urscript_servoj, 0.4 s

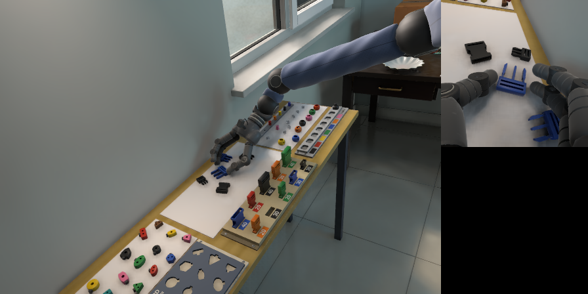R joints 45 47 -60 61 -46 31 104, 895 -349 36, 32 78 -53, 95 -27 18, 50, tips 0 -37 177, 15 36 178, -15 35 178. Torso joints 868. Base. Camera 304 387 691, 53 -66 -53, -83 -54 -16
servoj([0.7869, 0.8136, -1.0552, 1.0603, -0.7957, 0.5336, 1.8181])
rq_move(172)
set_thumb([0.000, -0.037, 0.177])
set_index([0.015, 0.036, 0.178])
set_middle([-0.015, 0.035, 0.178])
set_torso([0.868])
set_base([0.000, 0.000, 0.0000])

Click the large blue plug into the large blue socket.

servoj([0.7760, 0.8127, -1.0470, 1.0596, -0.7840, 0.5377, 1.8141])
set_thumb([0.000, -0.036, 0.177])
set_middle([-0.015, 0.036, 0.178])
set_base([0.000, 0.000, 0.0002])
